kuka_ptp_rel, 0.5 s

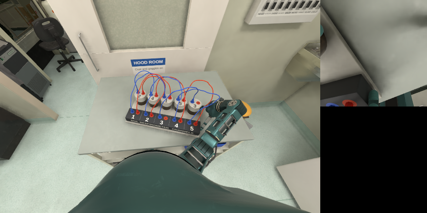R joints 55 36 74 41 -94 122, 434 -369 894, 3 9 -100, -97 -24 -5, 148, tips 0 -81 153, 73 42 152, -73 42 152. Torso joints 685. Base. Head -8 54. Camera 100 -19 1570, 58 -8 -81, -14 -99 -1

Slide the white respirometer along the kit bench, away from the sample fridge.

PTP_REL {A1 -2.20, A2 -2.10, A3 4.44, A4 -0.74, A5 -0.33, A6 2.94}
SET_base({forward 0.0, left 0.0, turn_left -0.05})
